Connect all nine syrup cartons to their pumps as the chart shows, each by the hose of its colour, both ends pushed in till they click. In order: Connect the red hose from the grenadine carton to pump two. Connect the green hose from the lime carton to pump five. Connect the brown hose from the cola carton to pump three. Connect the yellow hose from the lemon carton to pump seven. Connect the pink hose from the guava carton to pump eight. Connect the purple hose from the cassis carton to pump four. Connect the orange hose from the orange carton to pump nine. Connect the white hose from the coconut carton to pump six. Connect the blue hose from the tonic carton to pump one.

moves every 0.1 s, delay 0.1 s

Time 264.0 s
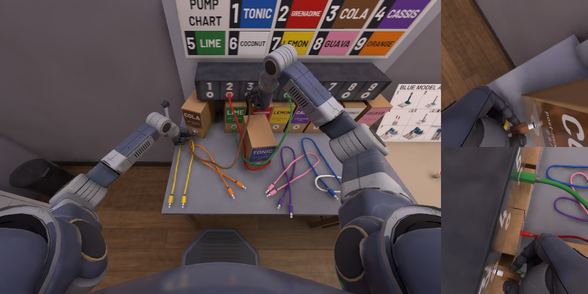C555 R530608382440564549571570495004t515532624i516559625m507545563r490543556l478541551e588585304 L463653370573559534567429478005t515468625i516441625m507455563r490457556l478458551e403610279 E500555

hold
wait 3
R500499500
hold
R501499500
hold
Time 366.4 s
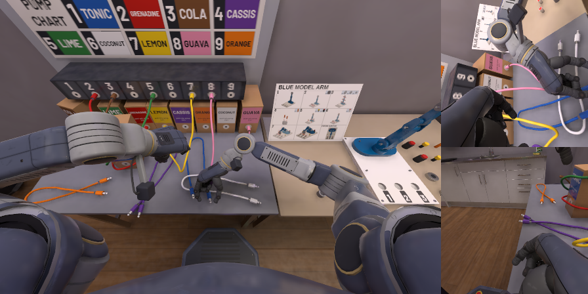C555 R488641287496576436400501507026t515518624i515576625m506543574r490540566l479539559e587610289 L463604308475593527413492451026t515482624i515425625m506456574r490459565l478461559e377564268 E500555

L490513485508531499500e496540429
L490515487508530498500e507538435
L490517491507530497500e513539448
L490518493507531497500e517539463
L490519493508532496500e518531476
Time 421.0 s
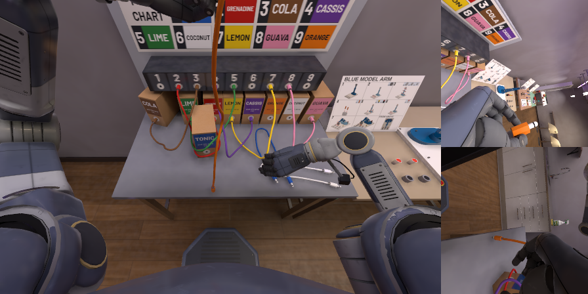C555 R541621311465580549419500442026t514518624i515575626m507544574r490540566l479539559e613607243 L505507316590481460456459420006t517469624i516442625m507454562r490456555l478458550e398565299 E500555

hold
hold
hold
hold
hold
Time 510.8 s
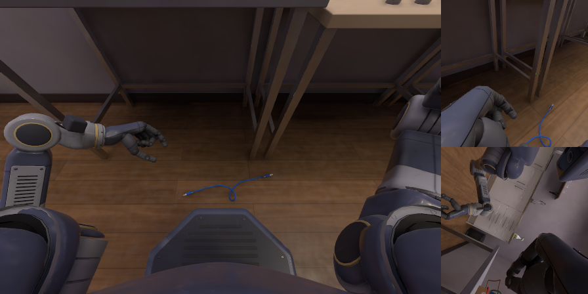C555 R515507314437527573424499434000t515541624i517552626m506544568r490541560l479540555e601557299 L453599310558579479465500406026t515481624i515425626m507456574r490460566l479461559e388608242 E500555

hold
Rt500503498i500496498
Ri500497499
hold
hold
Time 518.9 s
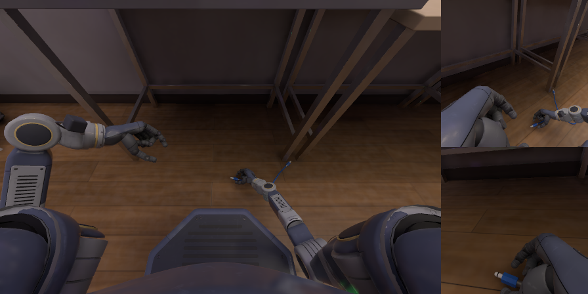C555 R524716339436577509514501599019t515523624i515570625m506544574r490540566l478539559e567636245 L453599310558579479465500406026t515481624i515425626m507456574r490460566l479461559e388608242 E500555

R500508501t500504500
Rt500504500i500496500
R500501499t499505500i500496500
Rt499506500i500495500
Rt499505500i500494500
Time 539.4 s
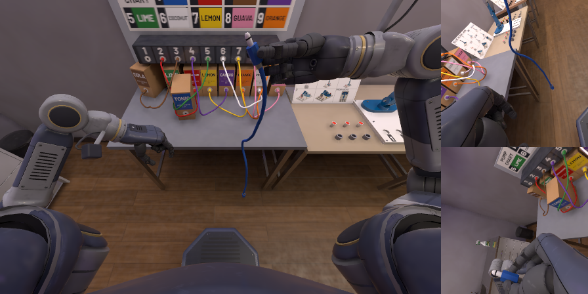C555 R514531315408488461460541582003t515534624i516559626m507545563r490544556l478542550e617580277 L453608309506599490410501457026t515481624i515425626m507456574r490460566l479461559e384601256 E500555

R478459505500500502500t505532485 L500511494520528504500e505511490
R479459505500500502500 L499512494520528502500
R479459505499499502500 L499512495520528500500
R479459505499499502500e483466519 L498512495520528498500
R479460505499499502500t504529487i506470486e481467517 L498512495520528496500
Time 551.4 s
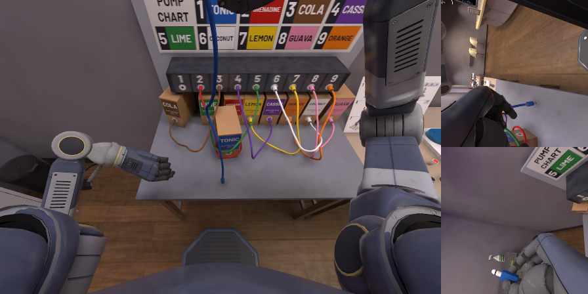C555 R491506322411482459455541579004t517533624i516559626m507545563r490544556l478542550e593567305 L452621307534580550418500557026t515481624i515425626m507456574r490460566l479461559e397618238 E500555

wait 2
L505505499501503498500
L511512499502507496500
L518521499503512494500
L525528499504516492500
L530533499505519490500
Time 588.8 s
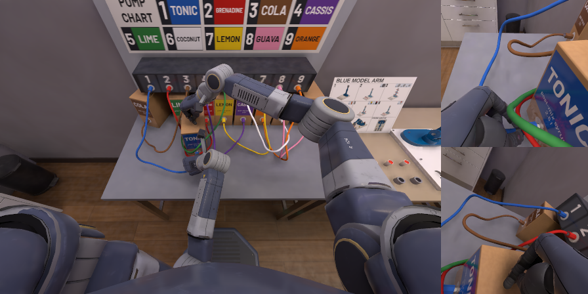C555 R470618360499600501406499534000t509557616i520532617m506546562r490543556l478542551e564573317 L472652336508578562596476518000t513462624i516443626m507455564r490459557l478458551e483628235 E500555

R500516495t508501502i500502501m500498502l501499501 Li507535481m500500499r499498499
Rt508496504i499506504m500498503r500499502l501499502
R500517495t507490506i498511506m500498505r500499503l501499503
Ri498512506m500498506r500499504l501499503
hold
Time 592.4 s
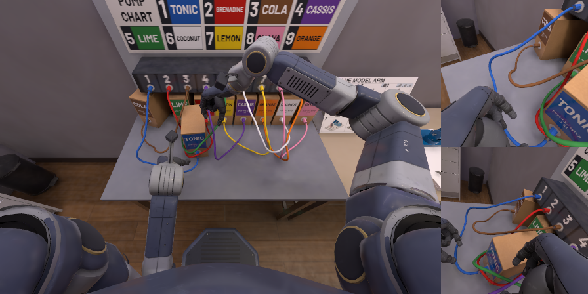C555 R494595340490597478423506564026t515518625i515576625m506544574r490540566l479539559e591563307 L460629319539577551591476467026t515482624i515425625m507457575r490460566l479461559e463633223 E500555

R537496482491513504500 L477482497501530501500e480510534
R536499483491512505500 L478483497501529501500e451512537
R536501483491512505500 L479484497501529500500
R538502482491513505500e531513461 L479484496501530500500
R542502480491514506500e530515454 L478482495501531500500
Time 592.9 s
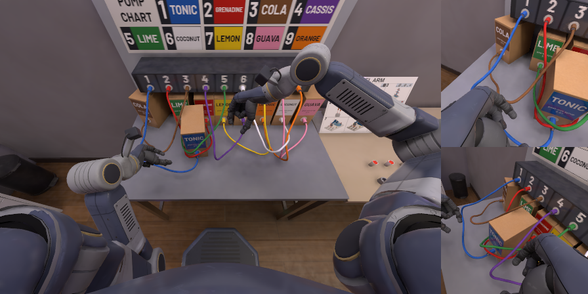C555 R514593330474591467441511580026t515518625i515576625m506544574r490540566l479539559e610567290 L448620317558577524560478423026t515482624i515425625m507457575r490460566l479461559e444637238 E500555

R546502479492514507500e527520447 L480482495500529499500
R547502479492514508500e521521445 L485485497500523499500
R541502481492513507500e515519448 L491490498501516499500e468487506
R530501486494509505500e508513462 Le482492499
R518501491497505503500 L499499499
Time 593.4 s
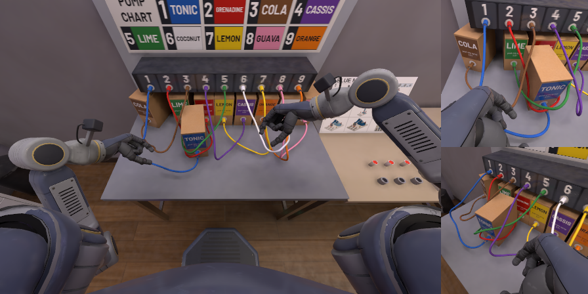C555 R537594320452580464462518591026t515518625i515576625m506544574r490540566l479539559e623577262 L439611315563578496519479404026t515482624i515425625m507457575r490460566l479461559e414630245 E500555

R507501496
L500500500500500500500
hold
R500499499
hold
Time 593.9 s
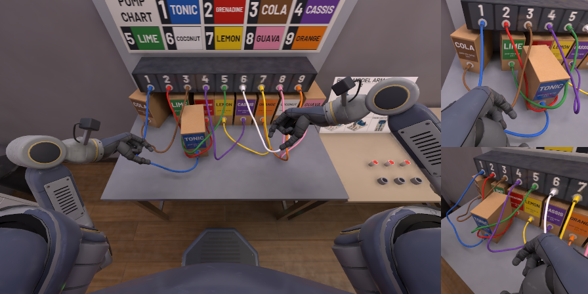C555 R542594318449578464465519592026t515518625i515576625m506544574r490540566l479539559e624580256 L439611315563577495518479404026t515482624i515425625m507457575r490460566l479461559e412629245 E500555

hold
L501499498
R500500499 L501499498
L500499498
hold
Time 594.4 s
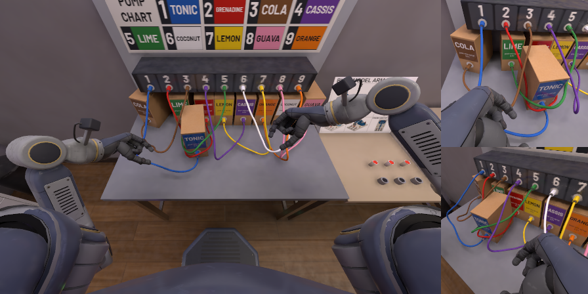C555 R542594318449578464465519592026t515518625i515576625m506544574r490540566l479539559e624580256 L439611314563577495518479404026t515482624i515425625m507457575r490460566l479461559e412629245 E500555

hold
hold
hold
R500499499
L500500499
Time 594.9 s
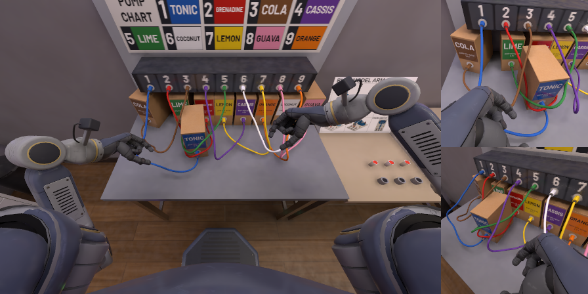C555 R542594318449578464465519592026t515518625i515576625m506544574r490540566l479539559e624580256 L439611314563577495518479404026t515482624i515425625m507457575r490460566l479461559e412629245 E500555

hold
hold
hold
hold
hold
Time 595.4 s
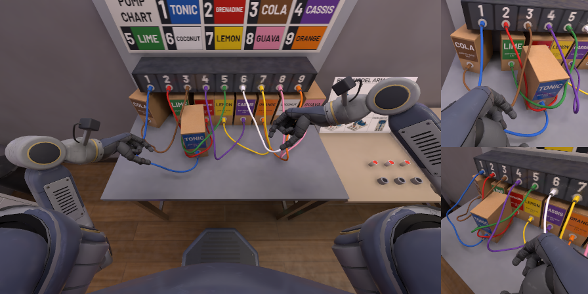C555 R542594318449578464465519592026t515518625i515576625m506544574r490540566l479539559e624580256 L439611314563577495518479404026t515482624i515425625m507457575r490460566l479461559e412629245 E500555

done
